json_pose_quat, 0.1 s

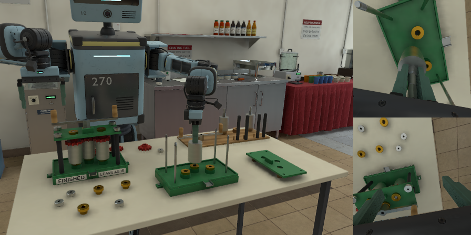R 443 -303 327, 0 0 -100, -1 -100 0, 110. L 556 218 170, 0 1 -100, 86 -51 0, 16. Base. Camera 1473 -272 540, -88 39 -27, 40 91 1
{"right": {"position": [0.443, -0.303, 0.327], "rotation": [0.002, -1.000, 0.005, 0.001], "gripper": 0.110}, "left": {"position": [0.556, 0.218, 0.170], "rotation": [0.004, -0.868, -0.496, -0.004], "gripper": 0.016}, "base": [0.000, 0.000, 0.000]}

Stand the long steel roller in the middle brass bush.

{"right": {"position": [0.442, -0.303, 0.327]}, "left": {"position": [0.556, 0.217, 0.166], "gripper": 0.000}}
